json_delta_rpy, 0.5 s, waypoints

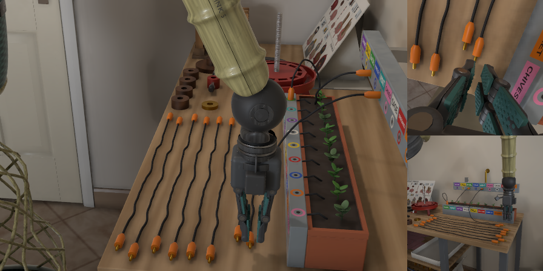R 678 -508 65, 0 0 -100, 97 -24 0, 13. Base. Camera 494 -1295 642, 11 89 -45, 99 -12 0

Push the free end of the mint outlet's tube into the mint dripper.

{"arm": {"position": {"x": 10.2, "y": 48.4, "z": 39.1}, "rotation": {"roll": 0.2, "pitch": 0.3, "yaw": 0.0}, "grip": 0.41}, "base": {"forward": -0.1, "left": 0.0, "turn_left": 0.0}}
